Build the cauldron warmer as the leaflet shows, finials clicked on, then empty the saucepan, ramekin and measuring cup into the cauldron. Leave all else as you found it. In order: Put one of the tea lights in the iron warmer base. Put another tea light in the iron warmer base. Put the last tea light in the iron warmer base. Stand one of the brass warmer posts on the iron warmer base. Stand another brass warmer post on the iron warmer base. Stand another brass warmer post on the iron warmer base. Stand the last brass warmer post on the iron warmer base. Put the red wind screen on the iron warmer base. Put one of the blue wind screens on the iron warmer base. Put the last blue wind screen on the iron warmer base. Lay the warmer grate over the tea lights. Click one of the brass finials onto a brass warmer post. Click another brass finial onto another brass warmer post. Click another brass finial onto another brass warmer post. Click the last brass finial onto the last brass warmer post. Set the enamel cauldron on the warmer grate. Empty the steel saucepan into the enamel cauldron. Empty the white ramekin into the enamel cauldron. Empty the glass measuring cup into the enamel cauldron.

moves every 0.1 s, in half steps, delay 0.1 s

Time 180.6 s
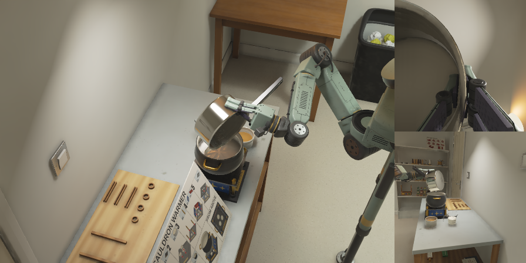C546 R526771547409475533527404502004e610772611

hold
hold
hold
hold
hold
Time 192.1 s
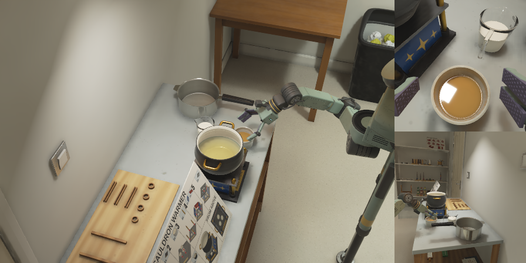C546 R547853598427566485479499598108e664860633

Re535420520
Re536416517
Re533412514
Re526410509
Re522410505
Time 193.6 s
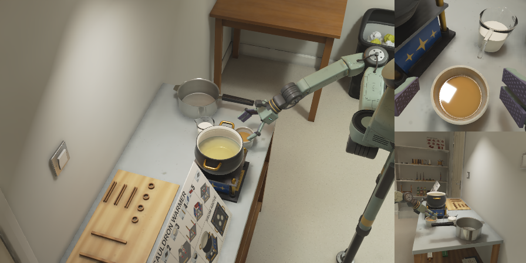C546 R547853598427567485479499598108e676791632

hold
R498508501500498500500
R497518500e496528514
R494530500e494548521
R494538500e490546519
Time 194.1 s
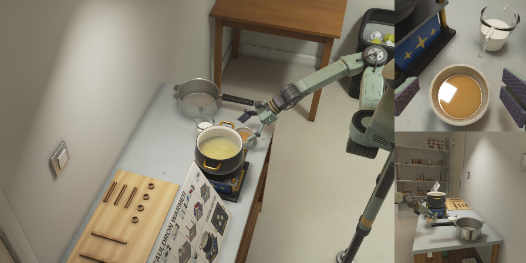C546 R547855598427567484478499598108e676790632

R493542498
R493540498
R493534498499500498500
R494524500
R497512500
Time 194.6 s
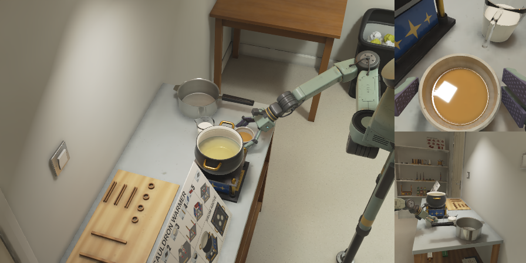C546 R545865597427567484478500598108e672800636

R500504500
hold
R500500500500500500472
hold
hold
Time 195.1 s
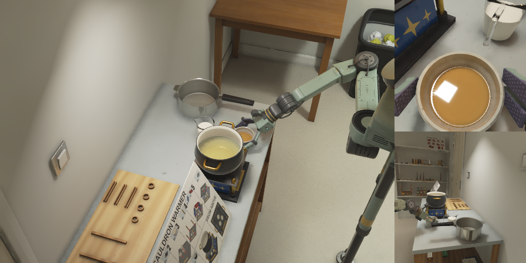C546 R545866597427567484478500598107e671801637

hold
hold
hold
hold
hold
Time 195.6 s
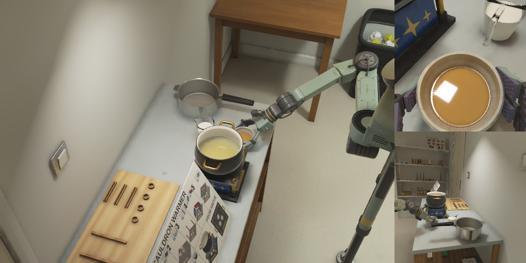C546 R545866597427567484478500598091e671801637

R500498500
R500492500
R500482500
R500462500
R500444500e512482492
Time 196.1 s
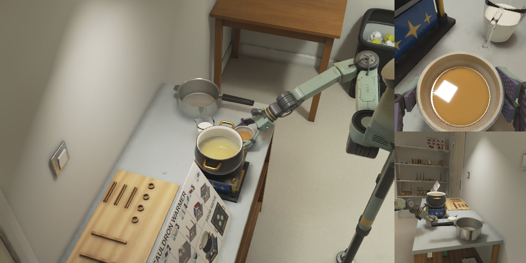C546 R545864597428567484478500598091e672800636

R500426500e516494494
R500412500e516488491
R500406500
R500402500
R498402494500502500500e499488496
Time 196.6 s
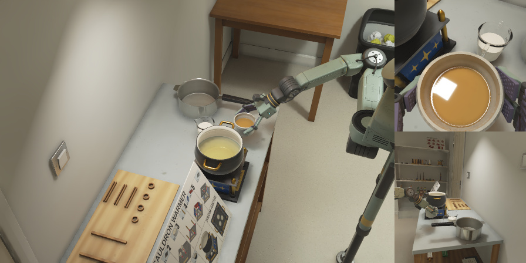C546 R545842597428567484478500598091e675795634

R495402488500506500500e489492499
R491408477499510498500e474486501
R486410468499514498500e460476500
R482418457499520496500e440472501
R477424448498526494500e422474504
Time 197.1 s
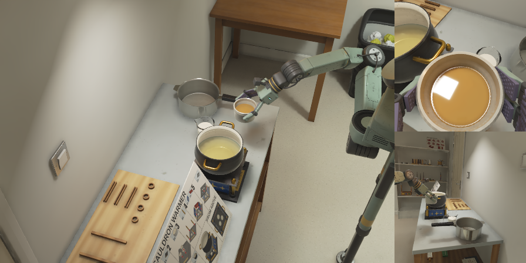C546 R543818592428569490487501599091e671790633

R472436437496528495500e402474499
R469448427496530495500e383474492
R467472418496530495500e371480484
R464490415495530494500e363486475
R465502412495530494500e355496466
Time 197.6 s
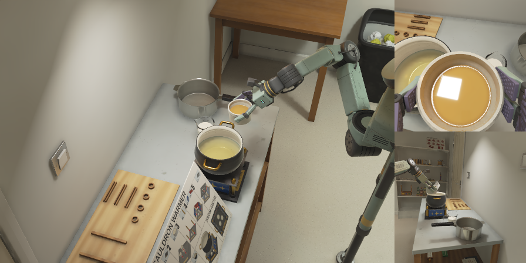C546 R536805573431572507514504599091e644783631

R465506412496530495500e351506454
R466512414496528495500e360512443
R467510415495526497500e376510435
R473508428495522497500e402508437
R479506442497516497500e431498446
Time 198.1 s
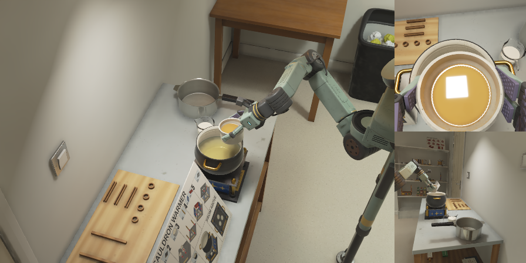C546 R527807551439576520539507592091e607784617

R486504462499512498500
R493502477499506498500
R498500488
hold
R500498500
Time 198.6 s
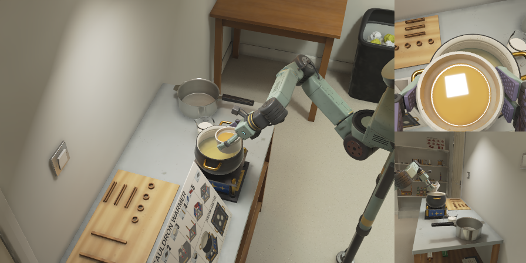C546 R524809543442578524546507588091e596783608

hold
hold
R502498499495502497500
R502496499489502493500
R502496499485500489500
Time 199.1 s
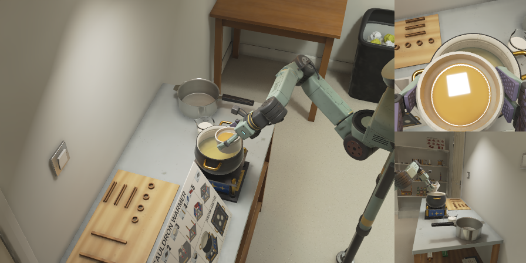C546 R524808543443579522547509588091e596783608

R502496499484500487500
R502496499481500487500
R502496499480500486500
R501496502480500486500
R500496500481500484500
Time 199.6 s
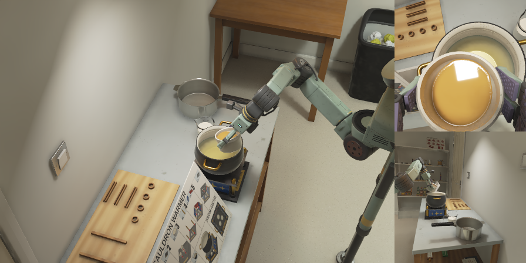C546 R524808543454588509548517586091e595787610

R500496500483500486500
R500498500481500487500
R501496502480500486500
R500496503480500486500
R498496501480500486500
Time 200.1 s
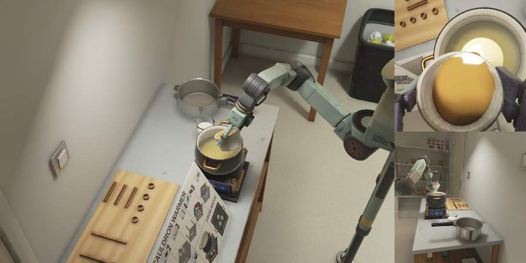C546 R524807543466594493551525582091e593792611

R498498501480500486500
R498498501481500484500
R498498501481500484500
R498498501481500487500
R498500504481500487500
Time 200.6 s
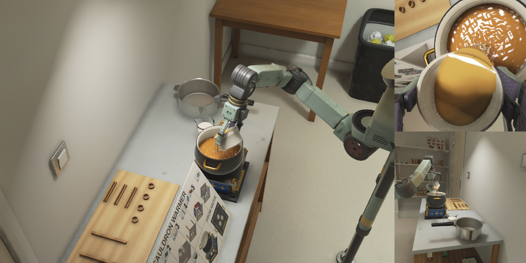C546 R524807543479595476555532577091e591797611

R498500504480500486500
R498500504480500486500
R498500504480500486500
R497500505481500484500
R497502505481500484500
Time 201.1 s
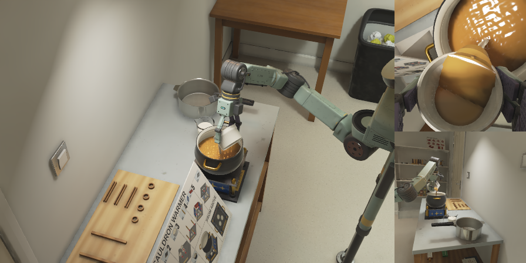C546 R523808544492591459560538571091e590803612

R497502505480500486500
R497504505479500484500
R495504507477500483500
R494504505474500482500
R494500508473500481500
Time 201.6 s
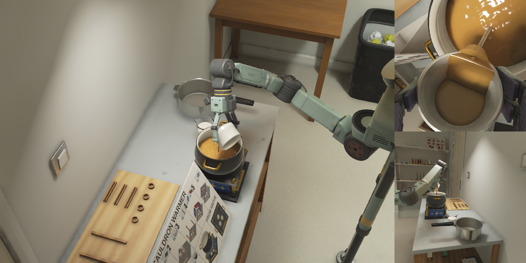C546 R522809546505581442566541563091e588809611

R494498508473500481500
R494496508473500481500
R494496508472500479500
R493494511471500478500
R492496512471500478500
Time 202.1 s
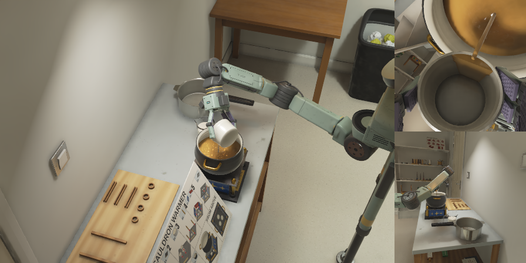C546 R520808548519562424574543553091e585816609

R492496512471500478500
R491496511471500478500
R492494509471500478500
R492490509471500478500
R492488509472500479500
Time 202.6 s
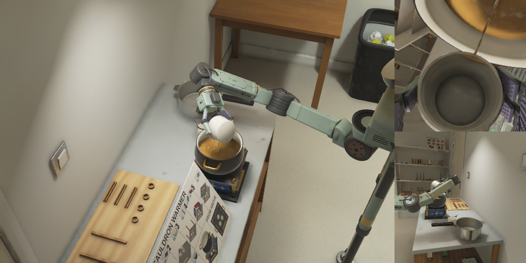C546 R518807551529535411582539542091e582824606

R494490508477500483500
R495494507484500487500
R497496503491500492500
hold
hold
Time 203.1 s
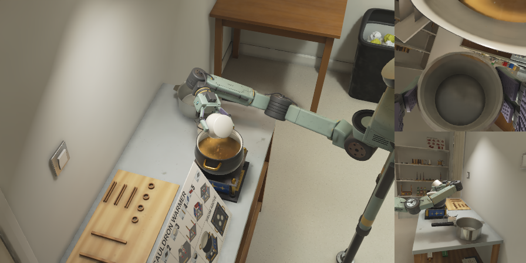C546 R516805553532517407587534536091e580828604

hold
R501500502501500502500
R502500499504500505500
R503500497509500508500
R505502493515500511500
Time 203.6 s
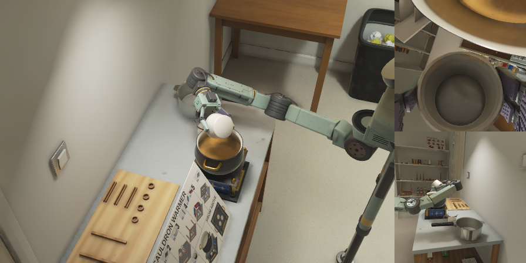C546 R517805553532519407586536537091e580828604

R506502492521500516500
R509504489527500519500
R509502489529500522500
R509504489531500524500
R509504489531500524500
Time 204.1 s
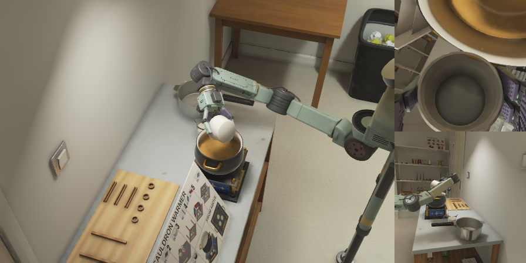C546 R518806550526544414580541545091e582822606

R508504491531500521500
R508502491529500522500
R508502488531500524500
R508502491531500524500
R508498491529500522500
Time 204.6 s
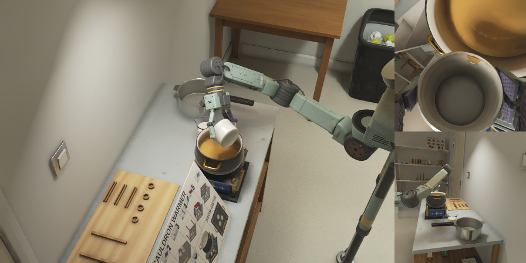C546 R521807547514571431570542557091e585814610

R508498491529500522500
R506496492529500522500
R507494499529498522500
R513492512528496521500
R521494534522494520500
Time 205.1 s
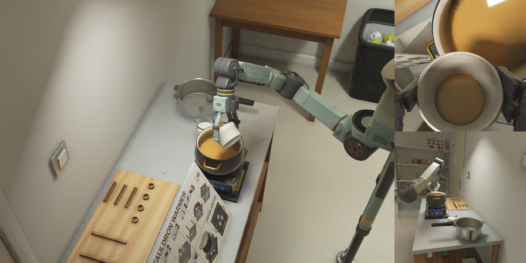C546 R523807546497588453561539569091e589804612

R533498564521488522500
R540500587521482522500
R543498597524480522500
R543500597524480522500
R543502597524480522500
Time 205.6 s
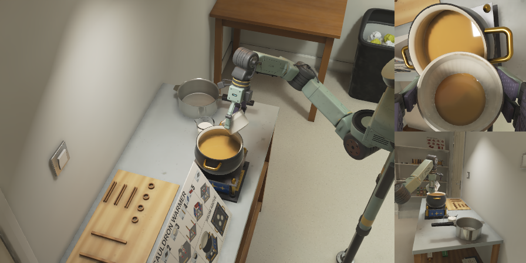C546 R532806565483594470543534584091e602802622

R541512591522480520500
R540526587522480523500
R536544580521480524500
R532560572519480526500
R525572557516480525500
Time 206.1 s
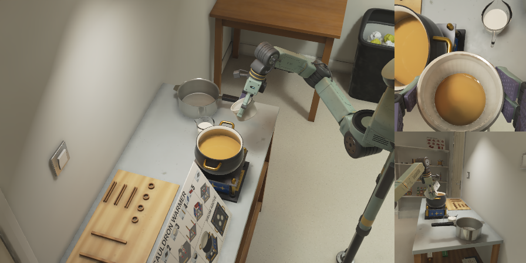C546 R542814588466593484520524595091e622810635

R519584547515480527500
R513588531513482528500
R507596518512480529500
R502598506512480529500
R498602501512480529500
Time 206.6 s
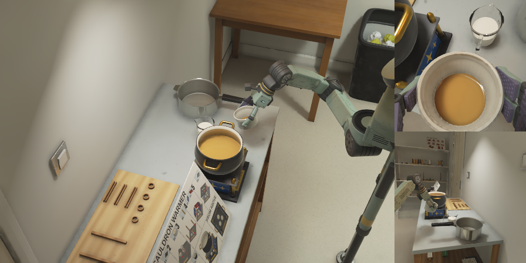C546 R545837598445582487497513599091e642836640

R499600498512482529500
R499592498509482526500
R500576500508486522500
R500556500504490515500
R502540499504494507500
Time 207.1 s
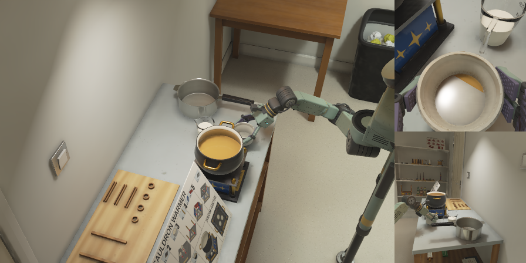C546 R545861597429568484480501598091e659867630

R502526499
R501516502
R500508500500500500500
hold
hold
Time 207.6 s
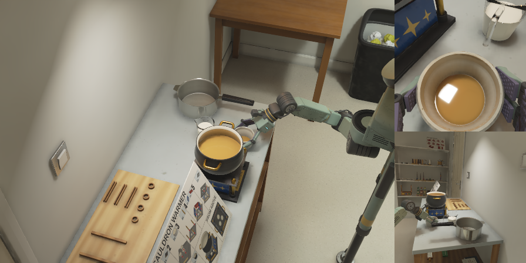C546 R545866597427567484478500598091e663873626

R500502500500500500515
hold
hold
hold
hold
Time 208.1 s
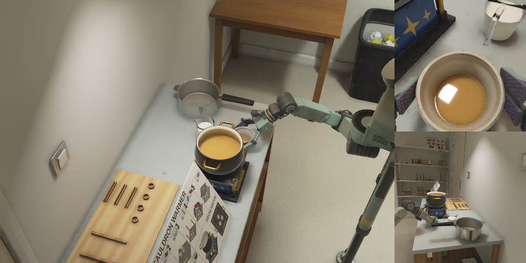C546 R545866597427567484478500598106e663873626

hold
R500494500
R500484500
R500468500
R500448500
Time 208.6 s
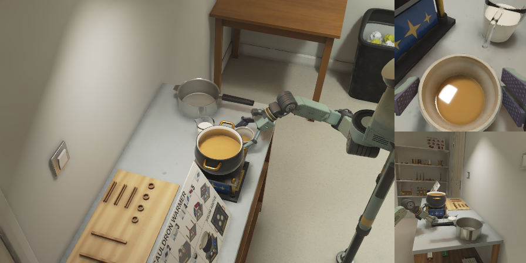C546 R545864597427567484478500598106e663872627

R491434502500498497488
R477432507502496493500
R456438513504492489500
R437442519505490485500
R423448524506488482500
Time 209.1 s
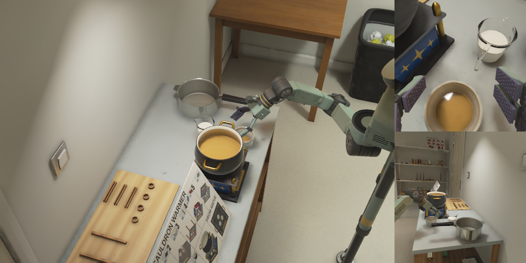C546 R539848599432572482474500597094e652856635

R413456527506486479500
R408472528506486479500
R407484529507488481500
R415500527508490485500
R430514523507492489500
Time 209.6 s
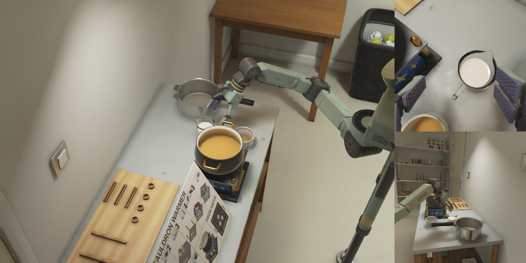C546 R515839606450584479462501593094e626833637

R456526516505494493500
R478530511
R494524505
R500514503
hold
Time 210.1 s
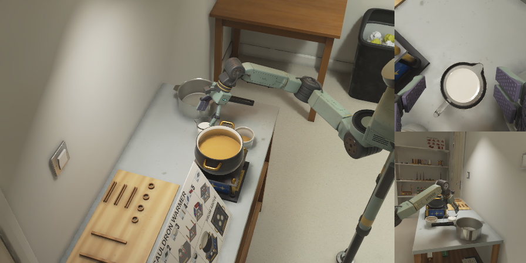C546 R507844609454587479459500591094e616830633

hold
hold
R498506501500502500500
R497518503499504498500
R495532504499504498500
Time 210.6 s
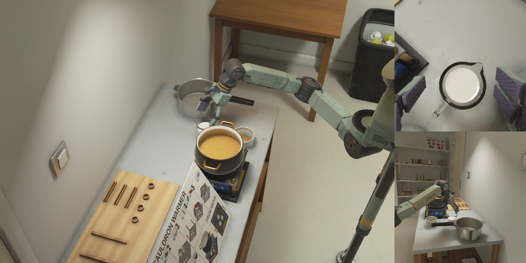C546 R507845609454586480460500591094e616830633

R494544502500504500500
R494550502500504500500
R494550500
R494546500
R496538498
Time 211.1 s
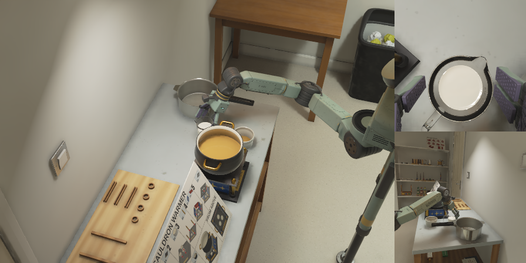C546 R505857609454587481462501593094e617836633

R499526498500500500468
R499512498
hold
R500500500
hold
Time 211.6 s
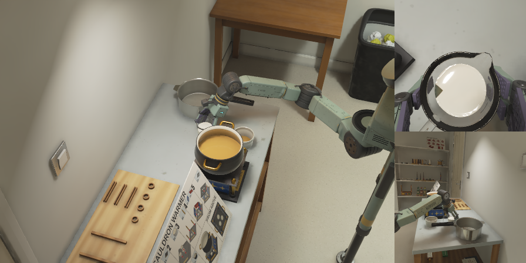C546 R505862609454587481462500593079e617839632

hold
hold
hold
R500496500
R500488500
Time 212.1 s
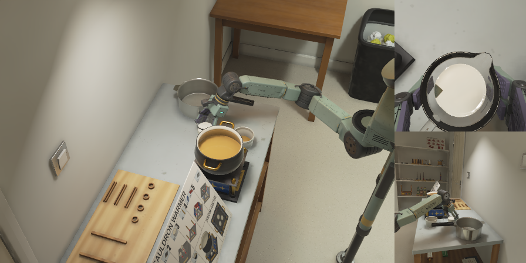C546 R505862609454587481462500593078e617839632

R500472500500502500500
R500452500500506500500
R502432496500512497500
R504414492499516496500
R504406483497518497500
